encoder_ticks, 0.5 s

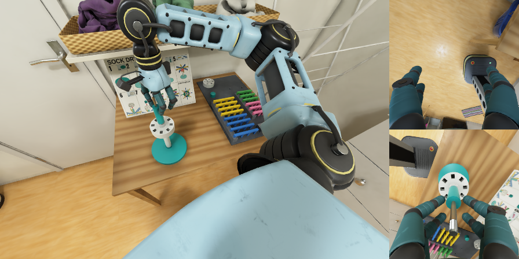R joints 105 46 -84 109 -74 101 -122, 424 -151 275, 0 1 -100, 99 13 1, 31, tips 19 -23 131, 19 24 131, -19 23 131, -19 -23 131. L joints 22 103 -11 123 -74 94 -60, 354 378 236, 0 0 -100, 0 -100 0, 112, tips 19 66 131, 19 -66 131, -19 -66 131, -19 66 131. Torso joints 631. Base. Head -38 54. Camera 110 -44 572, 46 -36 -81, -62 -79 0
3244,2568,1087,3290,1200,3197,664,31,19,-23,131,19,24,131,-19,23,131,-19,-23,131,2300,3216,1928,3445,1211,3112,1363,112,19,66,131,19,-66,131,-19,-66,131,-19,66,131,631,0,0,2048,1616,2663

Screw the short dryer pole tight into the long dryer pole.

3229,2548,1100,3260,1188,3206,264,31,19,-23,131,19,24,131,-19,23,131,-19,-24,131,2300,3217,1927,3446,1212,3112,1363,112,19,66,131,19,-66,131,-19,-66,131,-19,66,131,631,0,0,2048,1617,2663
